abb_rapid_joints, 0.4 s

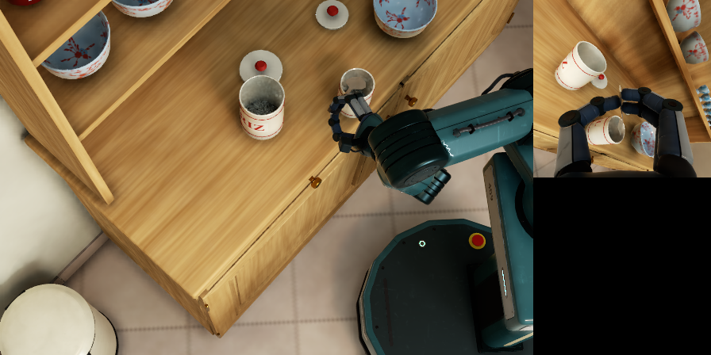R joints 67 -88 67 140 67 -84 60, 398 -244 1102, 60 -75 -27, -30 -53 80, 0, tips 0 -9 108, 10 5 109, -10 5 109. Torso joints 901. Camera 548 343 2408, -2 -33 -94, -100 5 0
MoveAbsJ [67.2,-88.1,67.0,140.2,67.1,-84.1,60.2], vmax, fine, tool0;
g_MoveTo 0.0;
Set_thumb [0.0,-8.7,108.1];
Set_index [9.7,5.1,109.1];
Set_middle [-9.7,5.1,109.1];
Set_torso [900.8];

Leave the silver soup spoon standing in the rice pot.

MoveAbsJ [74.1,-91.5,48.1,133.7,67.3,-74.2,39.0], vmax, fine, tool0;
Set_thumb [0.0,5.7,96.2];
Set_index [9.7,-8.4,99.5];
Set_middle [-9.7,-5.9,101.5];
